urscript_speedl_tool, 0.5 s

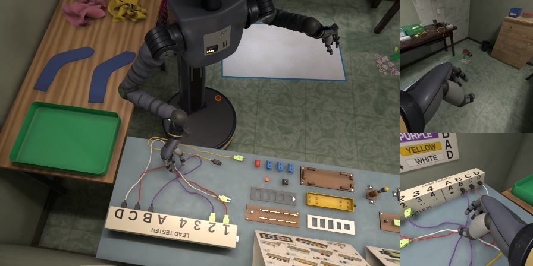R -72 1272 386, 36 77 -53, -82 -1 -57, 22, tips 15 21 124, 15 72 126, 7 44 74, -10 40 66, -21 39 60. L 667 1136 938, 48 78 -40, -64 0 -77, 21, tips 15 -22 124, 16 -73 126, 7 -43 74, -10 -41 66, -22 -39 60. Base. Camera 1383, 2 92 40, 100 -2 0

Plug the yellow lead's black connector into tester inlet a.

speedl(in_tool([0.011, -0.231, 0.039, 0.45, 0.00, -0.54]), a=5) # right
rq_move(196) # right
set_thumb([0.000, 0.000, 0.000]) # right
set_index([0.000, 0.000, 0.000]) # right
set_middle([0.000, 0.000, 0.000]) # right
set_ring([0.000, 0.000, 0.000]) # right
set_little([0.000, 0.000, 0.000]) # right
speedl(in_tool([0.000, 0.000, 0.000, 0.00, 0.00, 0.00]), a=5) # left
rq_move(198) # left
set_thumb([0.000, 0.000, 0.000]) # left
set_index([0.000, 0.000, 0.000]) # left
set_middle([0.000, 0.000, 0.000]) # left
set_ring([0.000, 0.000, 0.000]) # left
set_little([0.000, 0.000, 0.000]) # left
set_base([0.000, 0.000, 0.000])
